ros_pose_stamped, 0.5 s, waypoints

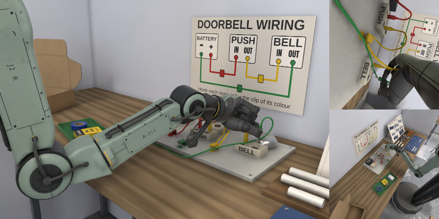R 646 -226 85, 52 -74 -42, 83 56 5, 0, tips 23 43 129, 26 66 131, 8 54 75, -14 52 67. Camera -110 -547 377, 71 65 -29, 67 -74 0
pose: {position: {x: 0.6456, y: -0.2257, z: 0.0845}, orientation: {x: 0.407, y: 0.736, z: -0.237, w: 0.486}}
gripper: {position: 0.0000}
thumb: {thumb_x: 0.0234, thumb_y: 0.0425, thumb_z: 0.1287}
index: {index_x: 0.0259, index_y: 0.0662, index_z: 0.1314}
middle: {middle_x: 0.0081, middle_y: 0.0543, middle_z: 0.0755}
ring: {ring_x: -0.0137, ring_y: 0.0521, ring_z: 0.0670}

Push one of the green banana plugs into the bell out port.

pose: {position: {x: 0.6358, y: -0.2442, z: 0.1008}, orientation: {x: 0.488, y: 0.676, z: -0.310, w: 0.456}}
thumb: {thumb_x: 0.0244, thumb_y: 0.0483, thumb_z: 0.1261}
index: {index_x: 0.0261, index_y: 0.0598, index_z: 0.1278}
middle: {middle_x: 0.0082, middle_y: 0.0535, middle_z: 0.0759}
ring: {ring_x: -0.0137, ring_y: 0.0522, ring_z: 0.0669}
